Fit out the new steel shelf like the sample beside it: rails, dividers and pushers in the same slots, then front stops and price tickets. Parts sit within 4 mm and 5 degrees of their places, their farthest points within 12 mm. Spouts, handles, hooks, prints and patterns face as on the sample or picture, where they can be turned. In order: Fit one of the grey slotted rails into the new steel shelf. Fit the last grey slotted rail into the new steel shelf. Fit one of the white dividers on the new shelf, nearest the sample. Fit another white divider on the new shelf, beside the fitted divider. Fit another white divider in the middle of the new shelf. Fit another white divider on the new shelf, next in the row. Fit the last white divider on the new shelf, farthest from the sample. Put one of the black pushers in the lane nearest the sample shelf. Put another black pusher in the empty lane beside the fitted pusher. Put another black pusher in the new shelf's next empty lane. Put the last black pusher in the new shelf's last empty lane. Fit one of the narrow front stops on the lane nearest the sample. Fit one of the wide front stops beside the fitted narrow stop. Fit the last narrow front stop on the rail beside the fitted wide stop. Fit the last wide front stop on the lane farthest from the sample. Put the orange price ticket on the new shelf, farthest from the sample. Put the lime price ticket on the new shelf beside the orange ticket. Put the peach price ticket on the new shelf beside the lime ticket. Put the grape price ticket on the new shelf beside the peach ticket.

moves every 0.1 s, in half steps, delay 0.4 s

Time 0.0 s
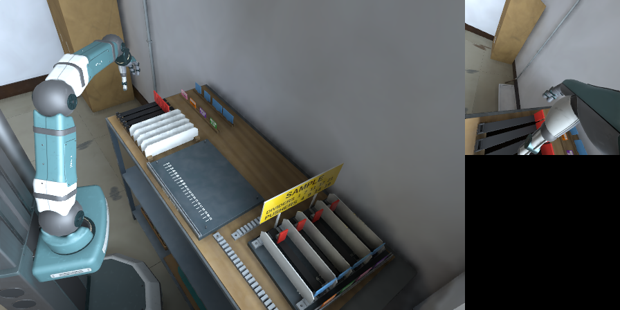C545 R401688530500600500513500599096t515488623i521606624m504606625e389629413

hold
R500496500
R500484500e500484500
R500470500e500468500
R501456498e500456500
R501448498e500456500
R500446500e500456500
R500452500e500456500
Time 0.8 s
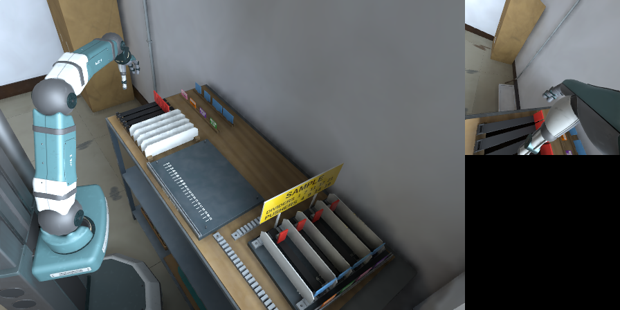C545 R401684530500600500513500599096t515488623i521606624m504606625e389626413

R500456500e500456500
R500458500e500456500
R500456500e500456500
R500456500e500456500
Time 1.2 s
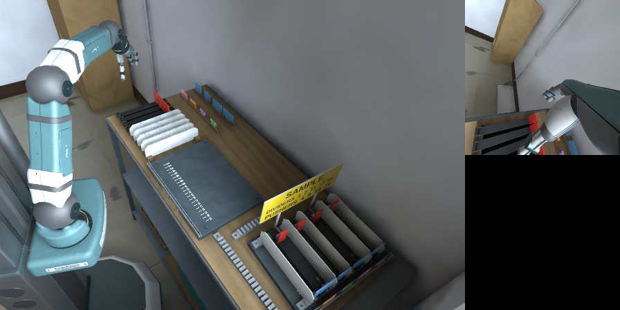C545 R401675530500600500513500599096t515488623i521606624m504606625e389619413

R500456500e500456500
R501460498e500456500
R501468498e500456500
R500482500e500472500
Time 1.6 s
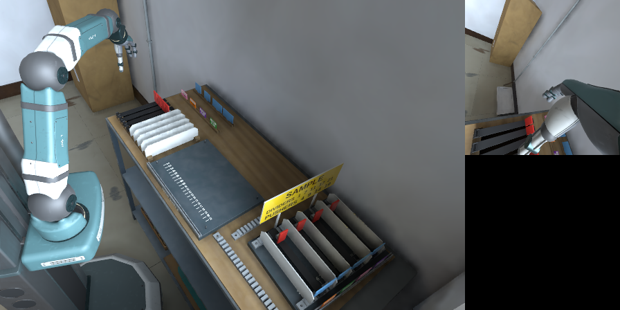C545 R401666530500600500513500599096t515488623i521606624m504606625e389610413

hold
hold
hold
hold
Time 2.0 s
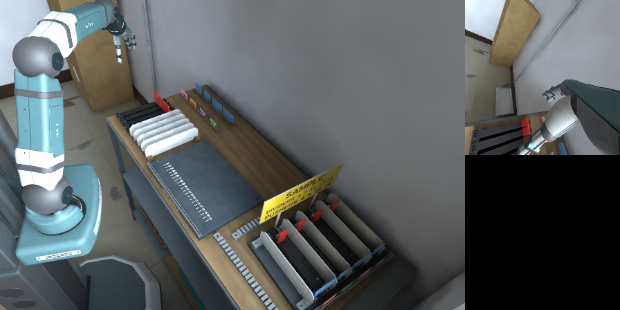C545 R401658530500600500513500599096t515488623i521606624m504606625e389599413

hold
hold
Ri501500500
Ri502500500m501500500
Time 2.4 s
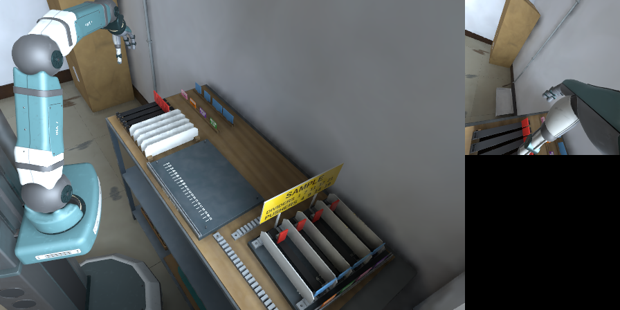C545 R401658530500600500513500599096t515488623i521606624m504606625e389599413

Ri502500500m502500500
Rm502500500
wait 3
R509526482500500497500t500502501i500497501m500498500
R520552462t500511501i500485501m500488500
R527572447499500494500t500512501
R529580441499498494500t500512501i501489500m500488500
R532584441499498492500t500508501i501490500m500488500
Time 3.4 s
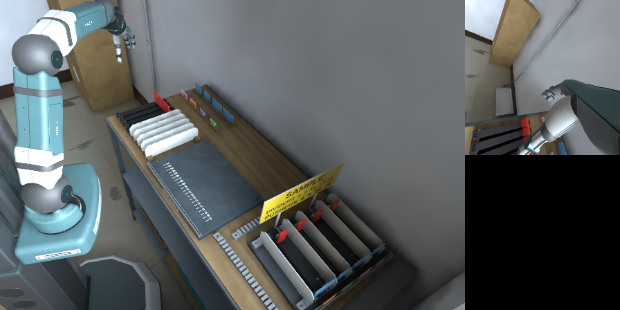C545 R401658530500600500513500599096t515488623i523605624m506606625e389599413

R532586441499498492500t500504499i500489500m500488500
R532586441498498493500t500503498i500489500m500488500
R534586440498500493500t500506499i500490500m500488500
R534584440498500493500t500509500i500495500m500495500
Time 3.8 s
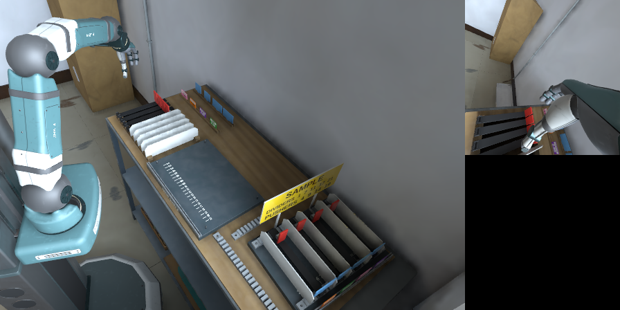C545 R407674519504600500513500599074t515502627i524589626m506592625e390596406

R532582441499500492500t500511500i500497500m500495500
R528572450498498493500t500506500m500499500
R524558460499500494500t500508499i499494499m500493499
R515534476500500497500t500503500i500499500m500499500
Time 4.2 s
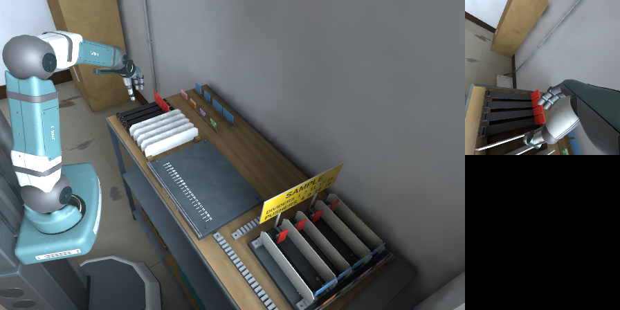C545 R412690509508600499512500599056t515507625i524577626m506579625e391595404

Rt500507499i500497499m500496499
Rt500502500i500502500m500502500
Ri500502500
hold
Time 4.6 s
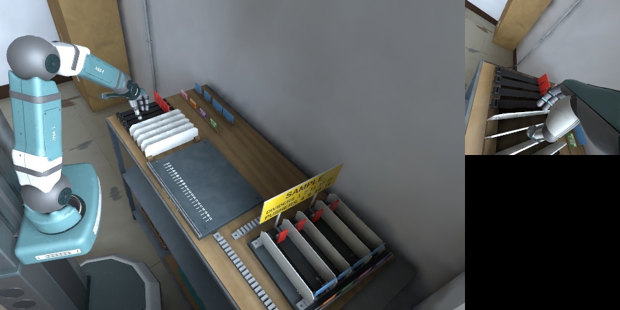C545 R418706497513599499511499599039t515518624i523572625m506572625e393596405

Rt500499500 B500500496
B500500488
B500500478
R503500500 B499500468
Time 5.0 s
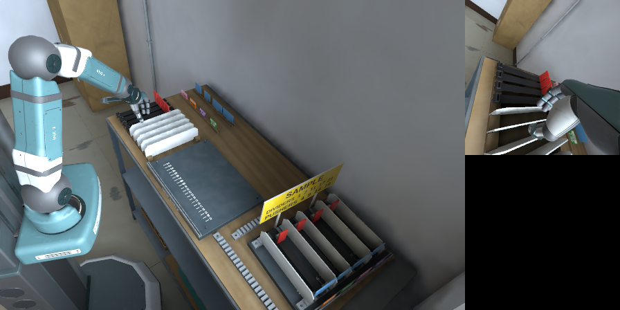C545 R419706497514599499511500599037t515521624i524573625m506573625e393596405

B499500460
R501500498 B499500452
B499500445
B499500438
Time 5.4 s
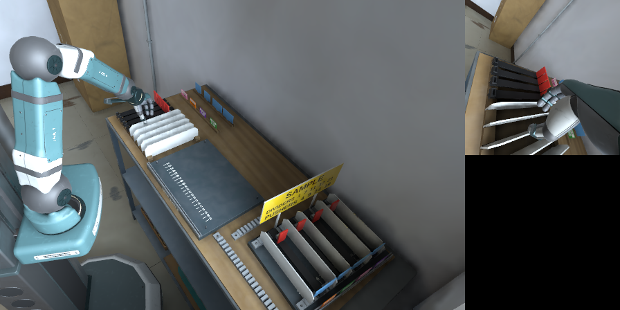C545 R424706495514599498515500599039t515520624i524573625m506573625e394596404

R501500498500500500500 B499500432
B499500427
B499500423
B498500419
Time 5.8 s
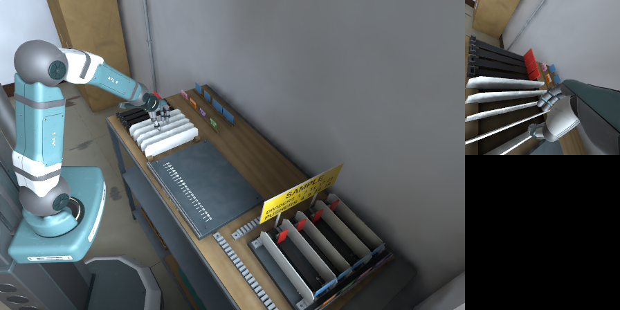C545 R444706484513599496532500595039t515520624i524573625m506574625e399596399

B498500416
B498500414
B499500414
B499500414
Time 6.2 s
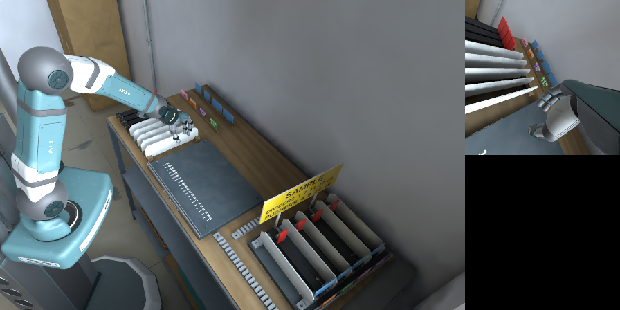C545 R463706467512599493549500587039t515520624i524573625m506574625e403596394

B499500416
B498500418
B498500421
B499500426
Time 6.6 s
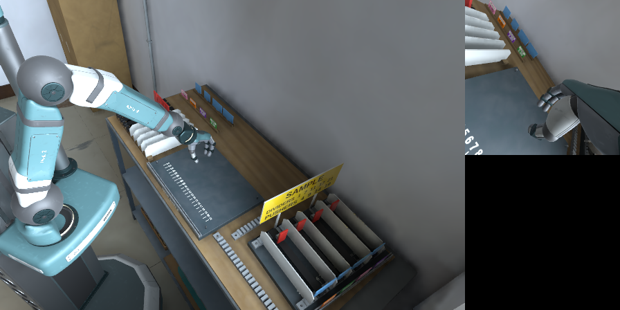C545 R483707441510599491569500572039t515520624i524573625m506574625e407596385

B499500431
B499500437
B499500444
B499500451
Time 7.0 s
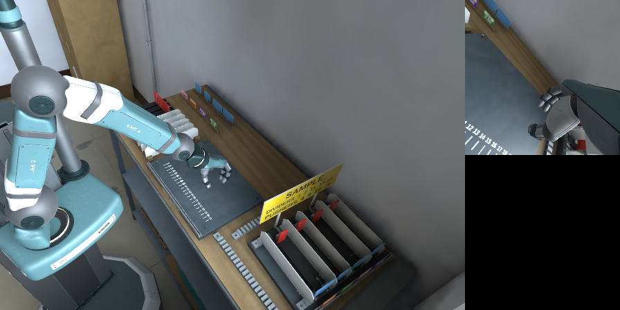C545 R496706413508599488584500554039t515520624i524573625m506574625e408596376

R500500500 B499500459
B499500468
B500500477
R500500500 B500500486
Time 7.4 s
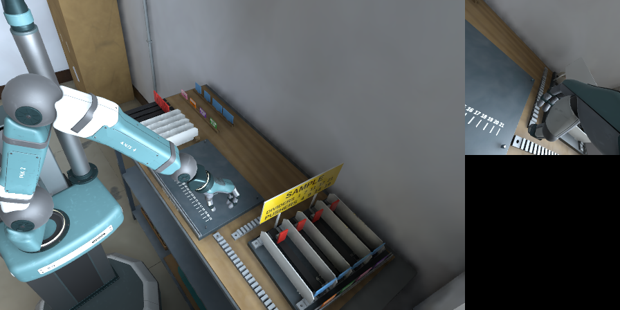C545 R501706390506599487592500538039t515520624i524573625m506574625e408596368

R500500503 B501500494
B509500499
B524500500
R502500494 B540500501
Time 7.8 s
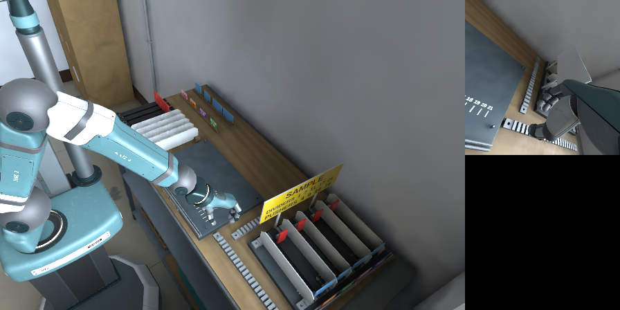C545 R502706378504599487595500530039t515520624i524573625m506574625e407596364

B551500501
B557500501
B557500500
B551500500
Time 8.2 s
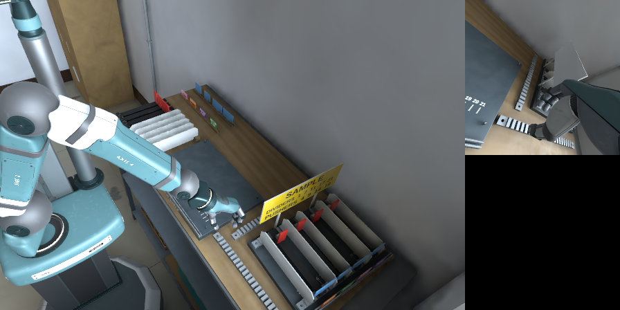C545 R505706373505599487596500530039t515520624i524573625m506574625e409596361

B540500500
B525500500
hold
hold
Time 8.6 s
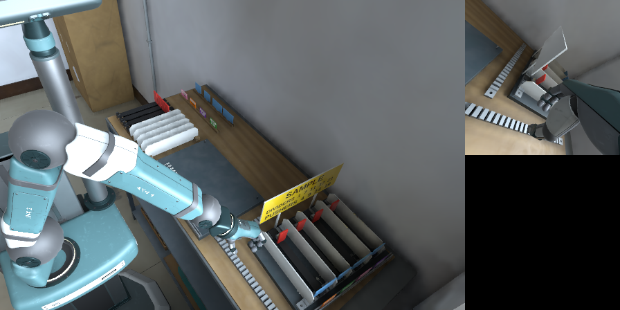C545 R519706354504599487596500530039t515520624i524573625m506574625e423596343

hold
hold
hold
hold
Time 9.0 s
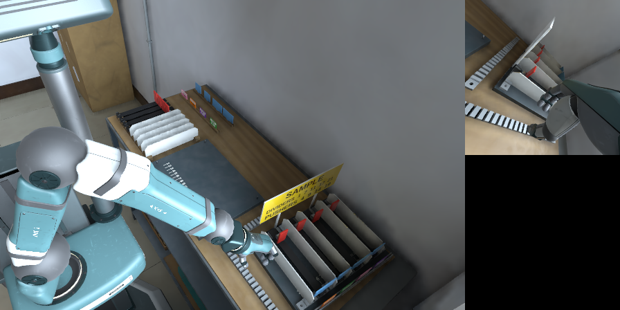C545 R525706347504599487595500530039t515520624i524573625m506574625e430596334

hold
hold
hold
hold
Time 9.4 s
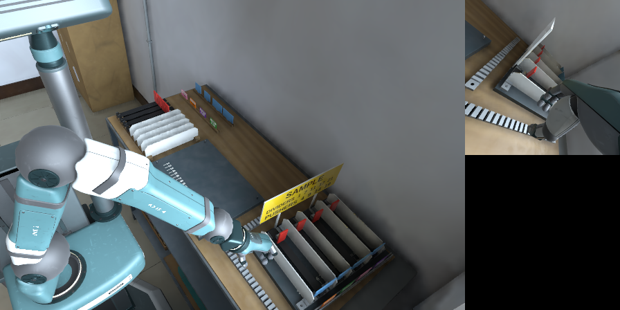C545 R525706347504599487596500530039t515520624i524573625m506574625e430596334

hold
R498524499
R498548499
R500562497
R500564497
R500566497
R498566499
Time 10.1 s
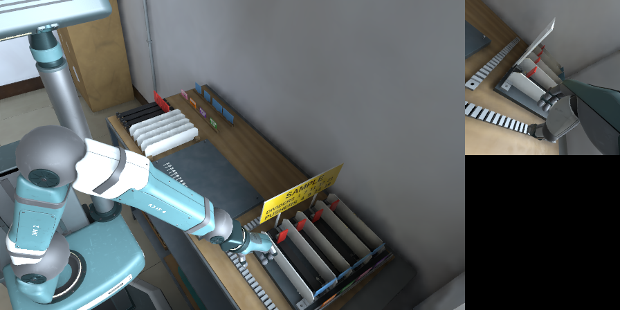C545 R524708347504599487596500530039t515520624i524573625m506574625e431596334

R498562499
R498552499
R498532499
hold
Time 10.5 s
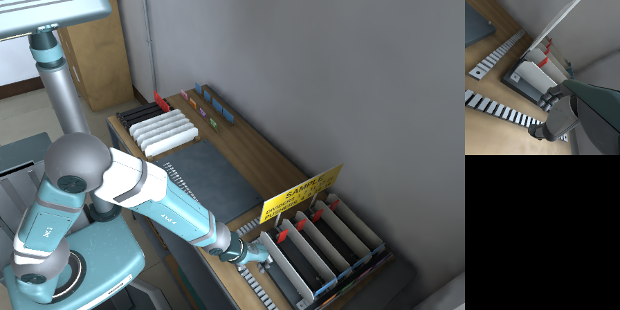C545 R524721347504599487596500529039t515520624i524573625m506574625e440601335

hold
hold
hold
R500502500t500505500i500496500m500496500
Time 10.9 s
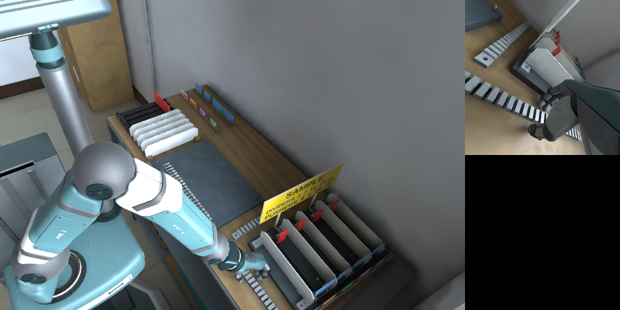C545 R524732346504599487596500529039t515520624i524573625m506574625e448606336

hold
R500504500i500496500m500496500
Rt500504500i500495500m500496500
Rm500496500
Rt500503500i500495500m500496500
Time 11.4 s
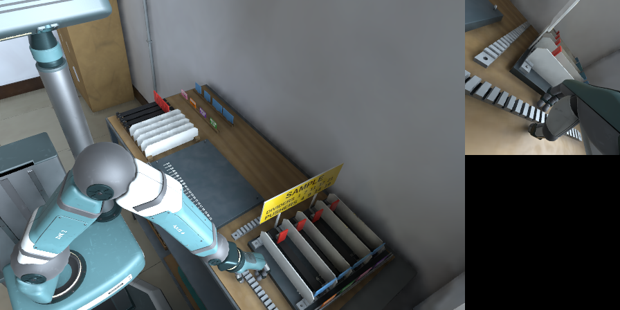C545 R524732347505599487596499529035t515522624i523572625m506572625e448606336

Rt500499500i500494499m500496500
Ri501493499m500501500
hold
Ri500495500
Ri500495500
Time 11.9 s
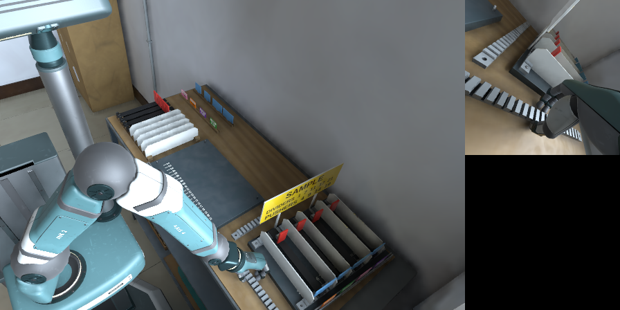C545 R525732347505599487596499529028t515526624i523571626m506566625e448606336

Ri500494500
Ri500493499
R496506499500500503500i499492499
Ri499492499
R497504497i499492499
Ri500492499
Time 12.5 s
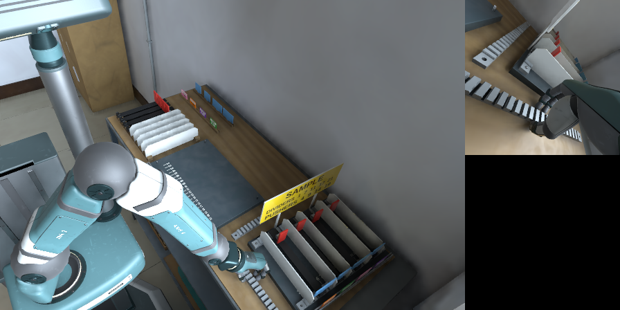C545 R525732347505599487596499529027t515525624i524566626m506568625e448606336

Ri500492499
Ri500492499
Rt500503500i499496499m500499500
Rt501509498i498496498m500497499
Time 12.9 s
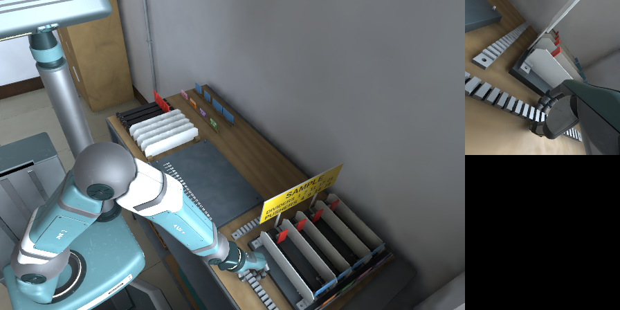C545 R525732347505599487596499529024t515525624i524561626m506568625e448606336

Rt501514497i498494497m500494498
Rt501513497i498492497
Rt501512497i498490497m500495498
R498494499i498491497
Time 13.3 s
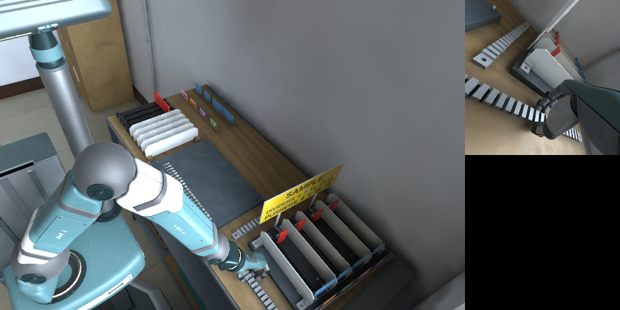C545 R525732347505599487596499529023t515524624i525557626m506567625e448606336

R498470499t502512497m500495499
R501444498i498491497
R501434498t502510498m500497499
R501446498t501512497m500497499
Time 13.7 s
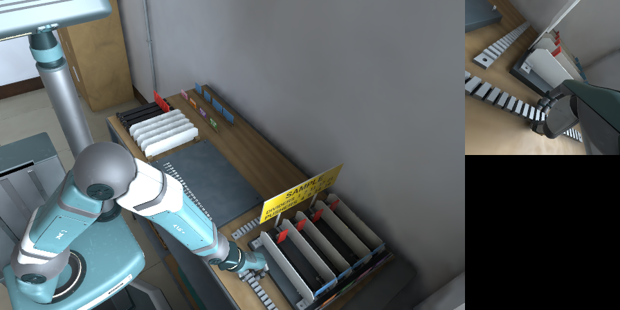C545 R525732347504599487596499529019t515527624i524558626m506565624e448606336

R500472500m500496499
hold
hold
hold
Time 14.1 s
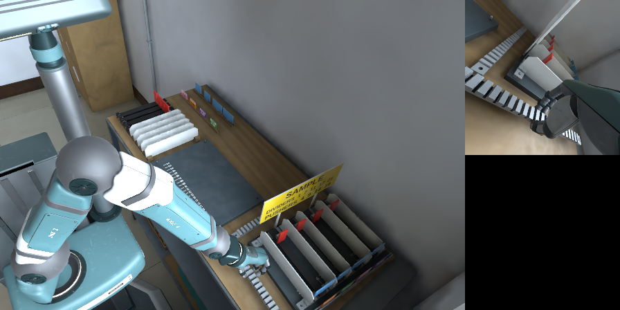C545 R524721347504599487596500529019t515527624i524558626m506564625e439600335

hold
B498500500
B491500500
B481500500
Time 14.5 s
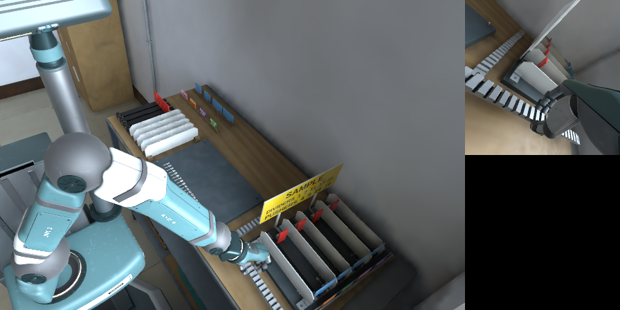C545 R524719347504599487596500529019t515527624i524558626m507564625e439600335

R499498502 B470500500
B460500499
B450500499
B443500499
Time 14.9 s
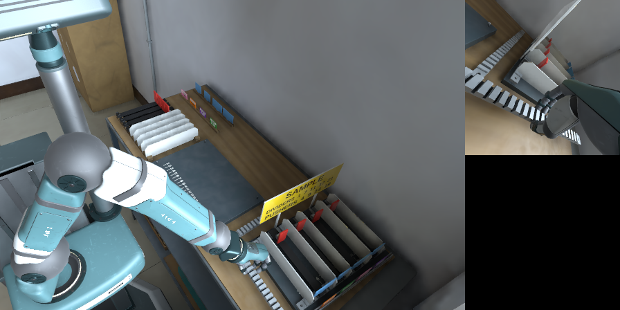C545 R523719348504599487596500529019t515527624i524558626m507564625e436600338

B437500499
B433500499
B430500499
B429500499
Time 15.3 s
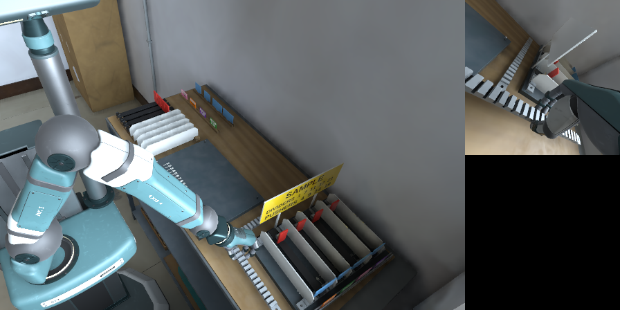C545 R513719362504599487596500529019t515527624i524558626m507564625e425600353

B430500499
B433500500
B438500500
B444500500
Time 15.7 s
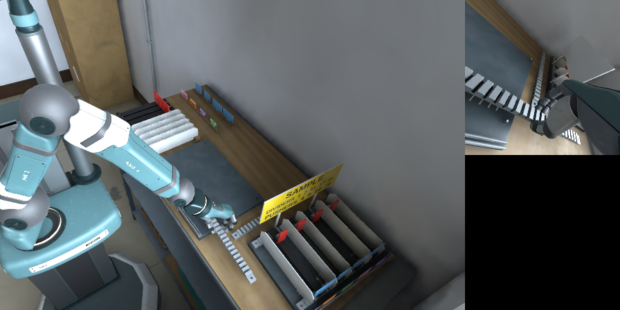C545 R496719385504599487596500529019t515527624i524558626m507564625e407600376

B452500499
B461500499
Rt502513497m499496498 B471500499
B481500500
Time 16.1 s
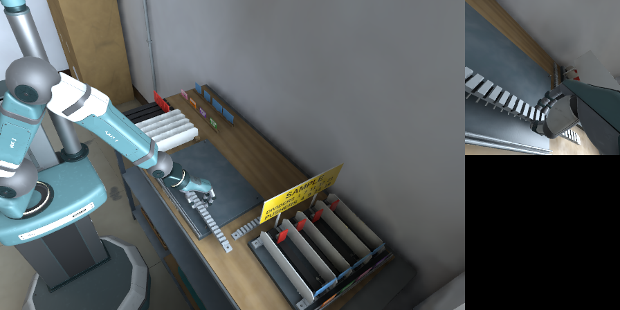C545 R481719404504599487596500529019t515527624i524558626m507564625e395600392

hold
hold
hold
hold
